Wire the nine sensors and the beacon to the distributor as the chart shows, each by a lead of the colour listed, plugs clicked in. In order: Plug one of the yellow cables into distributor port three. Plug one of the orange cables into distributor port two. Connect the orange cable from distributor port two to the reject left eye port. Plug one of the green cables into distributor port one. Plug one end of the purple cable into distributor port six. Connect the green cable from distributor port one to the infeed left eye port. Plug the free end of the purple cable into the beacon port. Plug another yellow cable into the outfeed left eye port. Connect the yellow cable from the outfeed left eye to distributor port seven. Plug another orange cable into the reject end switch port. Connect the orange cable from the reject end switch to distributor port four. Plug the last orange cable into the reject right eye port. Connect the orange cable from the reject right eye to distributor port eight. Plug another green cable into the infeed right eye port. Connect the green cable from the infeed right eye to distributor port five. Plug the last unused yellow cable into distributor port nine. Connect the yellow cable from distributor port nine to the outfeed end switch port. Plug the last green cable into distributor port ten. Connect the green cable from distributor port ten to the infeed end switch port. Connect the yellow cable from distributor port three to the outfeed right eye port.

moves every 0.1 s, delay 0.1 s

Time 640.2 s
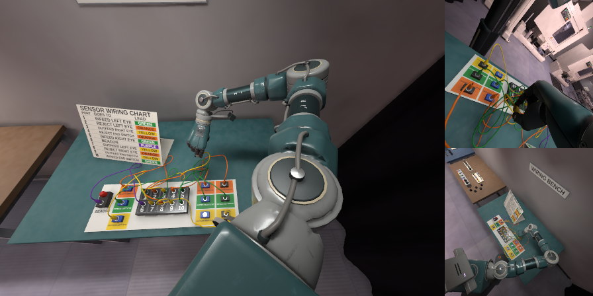C555 R477638339484599499480495402001t513536624i518559626m506545562r490543556l478542551e556559342 E447555

hold
hold
R504496487500499499500
R508493474499497497500
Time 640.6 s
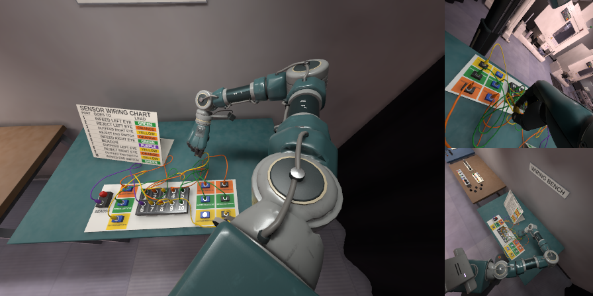C555 R477638338484599499480495402002t514535624i516559625m506545562r490543556l478542551e556559342 E447555

R509491464499491492500
R509491458499484486500e482498508
R506493456499481483500
R503496457500480481500t503515495i503486495
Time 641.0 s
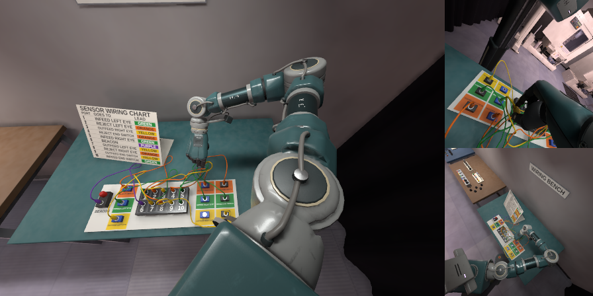C555 R481635323499600496496496400002t514535624i516559625m506545562r490543556l478542551e554558343 E447555

R500503453502482478500t502513496i502488496
R495510449504485477500
R489519445506488477500
R486527444507492477500
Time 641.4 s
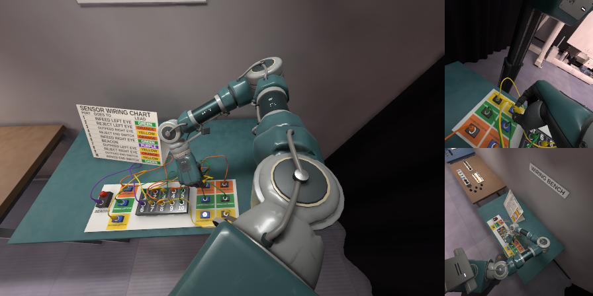C555 R481637302532595503520496402002t513535624i516559625m506545562r490543556l478542551e531561349 E447555

R484533447508495479500t503514495i502487495e417528484
R486535452507496481500t503516494i502484494e425532474
R490536464506497483500t504519493i503482493e443533471
R493536476505498487500t504522492i503480492
